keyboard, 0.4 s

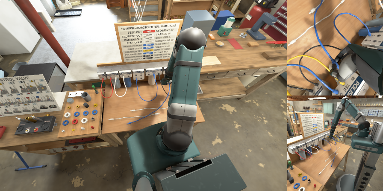R 229 769 602, 63 69 34, -76 63 14, 2, tips 17 35 106, 18 57 108, 7 45 62. Base. Head -18 58. Camera 980, 0 85 53, 100 0 0

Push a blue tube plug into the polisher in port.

> a6 f5 w63 k5 q13 l3 x2
